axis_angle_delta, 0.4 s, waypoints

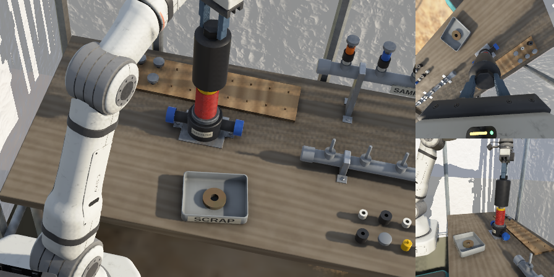R 544 -182 346, -1 -1 -100, 56 83 -1, 40. Camera -530 -320 1354, 61 7 -79, 19 -98 6

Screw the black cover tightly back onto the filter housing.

position: -0.1 0.1 -5.5; rotation: -0.16 0.04 -0.99 0.1; gripper: 0.1
